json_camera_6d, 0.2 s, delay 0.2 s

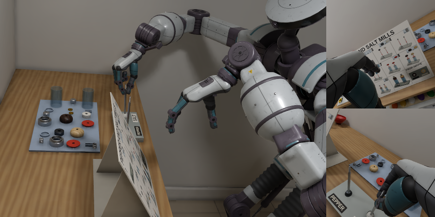R -155 -76 1709, -1 98 22, -86 11 -50, 0, tips 23 49 152, 24 69 154, 9 56 79. L 90 49 1262, -13 90 42, 94 -2 33, 119, tips 22 14 152, 30 -130 154, 6 -130 154. Base. Camera 809, 13 -90 -42
{"right": {"position": [-0.155, -0.076, 1.709], "rotation": [0.509, 0.195, -0.838, -0.861, 0.106, -0.498], "gripper": 0.000, "thumb": [0.023, 0.049, 0.152], "index": [0.024, 0.069, 0.154], "middle": [0.009, 0.056, 0.079]}, "left": {"position": [0.090, 0.049, 1.262], "rotation": [-0.304, -0.436, 0.847, 0.943, -0.015, 0.331], "gripper": 0.119, "thumb": [0.022, 0.014, 0.152], "index": [0.030, -0.130, 0.154], "middle": [0.006, -0.130, 0.154]}, "base": [0.000, 0.000, 0.000]}

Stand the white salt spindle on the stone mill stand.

{"right": {"position": [-0.154, -0.080, 1.707], "rotation": [0.509, 0.195, -0.838, -0.861, 0.106, -0.498], "gripper": 0.000, "thumb": [0.025, 0.063, 0.147], "index": [0.028, 0.055, 0.148], "middle": [0.009, 0.056, 0.078]}, "left": {"position": [0.090, 0.049, 1.262], "rotation": [-0.304, -0.436, 0.847, 0.944, -0.015, 0.331], "gripper": 0.119, "thumb": [0.022, 0.014, 0.152], "index": [0.030, -0.130, 0.154], "middle": [0.006, -0.130, 0.154]}, "base": [0.000, 0.000, 0.000]}
